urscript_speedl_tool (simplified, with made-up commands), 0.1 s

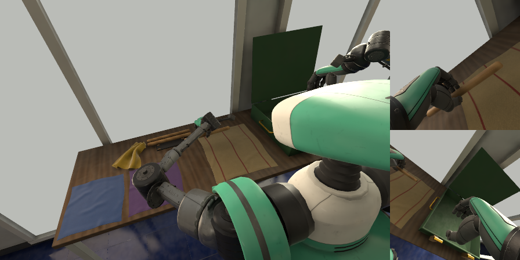R 436 374 619, 0 100 0, -29 0 96, 45, tips 15 17 124, 21 77 125, 4 77 125, -12 77 122, -28 80 110. L 7 625 733, -5 98 17, 25 17 -95, 15, tips 15 -27 124, 22 -57 125, 4 -57 126, -13 -56 122, -28 -53 109. Base. Camera 700, -5 63 77, 100 8 0

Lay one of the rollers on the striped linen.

right: speedl(in_tool([0.000, 0.000, 0.000, 0.00, 0.00, 0.00]), a=5)
right: rq_move(136)
right: set_thumb([0.000, 0.000, 0.000])
right: set_index([0.000, 0.000, 0.000])
right: set_middle([0.000, 0.000, 0.000])
right: set_ring([0.000, 0.000, 0.000])
right: set_little([0.000, 0.000, 0.000])
left: speedl(in_tool([0.187, 0.040, 0.008, -0.19, 0.06, 0.03]), a=5)
left: rq_move(255)
left: set_thumb([0.000, 0.000, 0.000])
left: set_index([0.000, 0.000, 0.000])
left: set_middle([0.000, 0.000, 0.000])
left: set_ring([0.000, 0.000, 0.000])
left: set_little([0.000, 0.000, 0.000])
set_base([0.000, 0.000, 0.00])
